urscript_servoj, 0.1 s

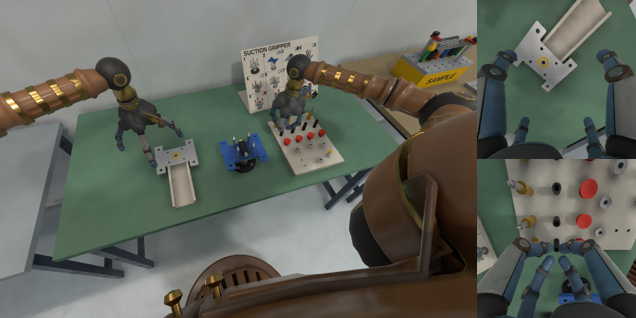R joints 71 78 -98 104 76 -86 -97, 628 -445 88, 0 0 -100, -67 75 0, 22, tips 0 -22 177, 19 0 176, 0 19 176, -19 0 176. L joints 36 86 -95 101 -95 86 -118, 679 113 162, 0 0 -100, -100 6 0, 195, tips 0 110 179, 110 0 179, 0 -110 179, -110 0 179. Torso joints 357. Camera 104 -27 769, 52 -20 -83, -35 -94 0
servoj([1.2417, 1.3616, -1.7056, 1.8179, 1.3276, -1.4924, -1.6989]) # right
rq_move(227) # right
set_thumb([0.000, -0.022, 0.177]) # right
set_index([0.019, 0.000, 0.176]) # right
set_middle([0.000, 0.019, 0.176]) # right
set_ring([-0.019, 0.000, 0.176]) # right
servoj([0.6324, 1.5066, -1.6591, 1.7688, -1.6554, 1.4939, -2.0553]) # left
rq_move(0) # left
set_thumb([0.000, 0.110, 0.179]) # left
set_index([0.110, 0.000, 0.179]) # left
set_middle([0.000, -0.110, 0.179]) # left
set_ring([-0.110, 0.000, 0.179]) # left
set_torso([0.357])

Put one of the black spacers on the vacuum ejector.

servoj([1.2438, 1.3562, -1.7114, 1.8183, 1.3183, -1.4877, -1.6979]) # right
rq_move(237) # right
set_thumb([0.000, -0.018, 0.175]) # right
set_index([0.012, 0.000, 0.173]) # right
set_middle([0.000, 0.012, 0.173]) # right
set_ring([-0.012, 0.000, 0.173]) # right
set_index([0.109, 0.001, 0.179]) # left
set_ring([-0.109, 0.000, 0.179]) # left
